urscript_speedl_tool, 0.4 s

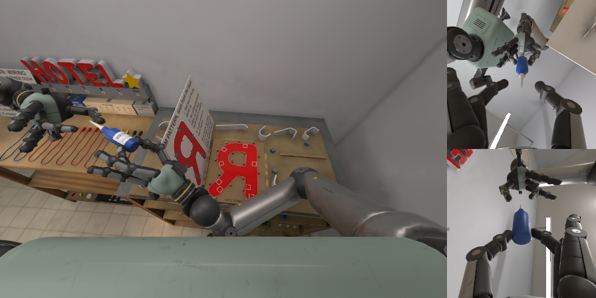R -213 290 209, -71 -49 50, -28 -45 -85, 28, tips 0 -24 144, 23 84 143, 0 23 146, -23 77 145. L -336 268 261, 92 10 -37, 30 44 85, 46, tips 0 33 145, 23 -103 129, 0 -31 147, -23 -103 129. Base. Head 0 55. Camera 673, 0 82 57, 100 0 0

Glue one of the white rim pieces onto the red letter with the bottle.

speedl(in_tool([0.002, 0.002, 0.001, 0.00, 0.00, 0.00]), a=5) # right
rq_move(228) # right
set_thumb([0.000, 0.000, 0.000]) # right
set_index([0.000, 0.000, 0.000]) # right
set_middle([0.000, 0.000, 0.000]) # right
set_ring([0.000, 0.000, 0.000]) # right
speedl(in_tool([0.001, -0.002, -0.002, 0.00, 0.00, 0.00]), a=5) # left
rq_move(162) # left
set_thumb([0.000, 0.000, 0.000]) # left
set_index([0.000, 0.000, 0.000]) # left
set_middle([0.000, 0.000, 0.000]) # left
set_ring([0.000, 0.000, 0.000]) # left
set_base([0.000, 0.000, -0.010])
set_head([0.00, 0.00])
